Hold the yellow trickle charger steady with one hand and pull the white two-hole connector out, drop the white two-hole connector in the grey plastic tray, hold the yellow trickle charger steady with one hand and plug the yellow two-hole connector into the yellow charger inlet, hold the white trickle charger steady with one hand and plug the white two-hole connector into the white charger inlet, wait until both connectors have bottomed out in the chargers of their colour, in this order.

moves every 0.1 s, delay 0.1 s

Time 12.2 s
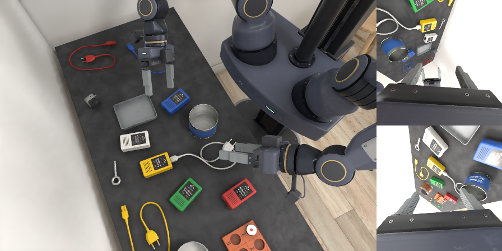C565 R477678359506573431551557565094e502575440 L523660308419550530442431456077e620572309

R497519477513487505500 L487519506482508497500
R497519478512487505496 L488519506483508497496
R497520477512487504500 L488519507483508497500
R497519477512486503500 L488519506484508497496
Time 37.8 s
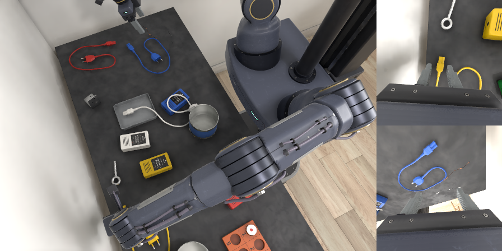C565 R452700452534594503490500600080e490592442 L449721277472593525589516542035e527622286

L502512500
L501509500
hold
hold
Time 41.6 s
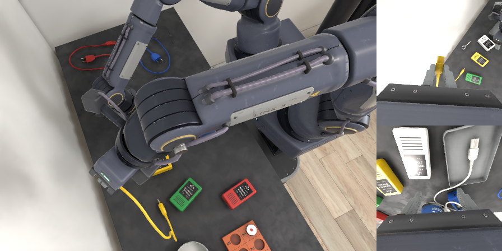C565 R465711350533594510470500595080e486604390 L464619281448585488547540578019e568567313

R507505450500497500500 L519453520502491505500
R507505450500497500500 L523458526504491505500
R507505452499497500500 L526466534506492504500
R506504457499497500500 L529476539508493504500
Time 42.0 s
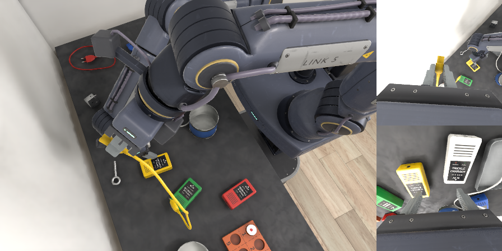C565 R468713328532594512465499594080e489615375 L473600290444581484533540585019e580564316

R504503467 L531486545509494503500
R503502478 L532495546510494502500
R502501489 L531506548511494501500
L529516545511494500500
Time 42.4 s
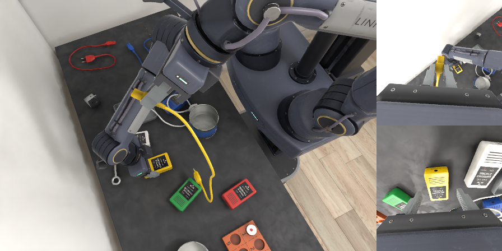C565 R470715315532594513463500593080e492626366 L485595308441580489523529593019e596563313

L526529540510493498500
L522538533509491497500
L515546524507491497500
L511552518505491496500
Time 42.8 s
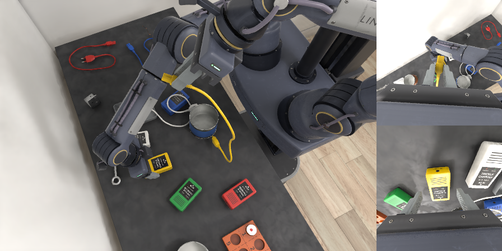C565 R470715315532594512463500593080e492627366 L495609323443582494512516598018e604565307

L507553511503491496500
L504553506502492496500
L502553503502492495500e483494520
L501555501501492495500e478493526
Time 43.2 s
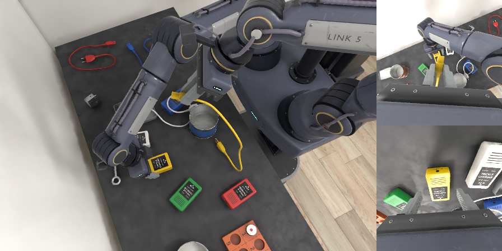C565 R470715315532594512463500593080e492627366 L497632326449586490500511599018e602564310

R501499501500499500500 L501554501501492496500e473494529
L501555500501491496500e468496530
L501555500500491496500
L500554500500492497500
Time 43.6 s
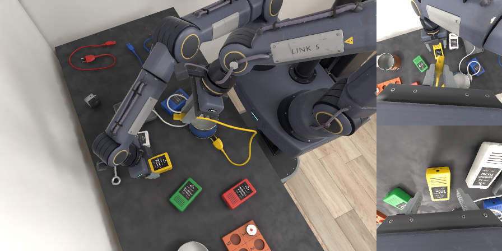C565 R470715315532594513463500593080e492627365 L497655326457589485488510599018e591562321

L500555500500492497500
L501555501500491497500
L501555501500491497500
L500552500500492497500
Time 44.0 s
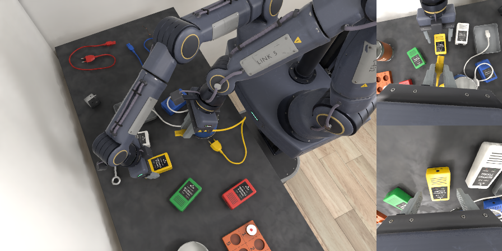C565 R470715315532594513463500593080e492627365 L497679326463591480476512596018e572565337

L501554500500492496500
L501553500499492497500
L500552500499492498500
L500547501499493498500
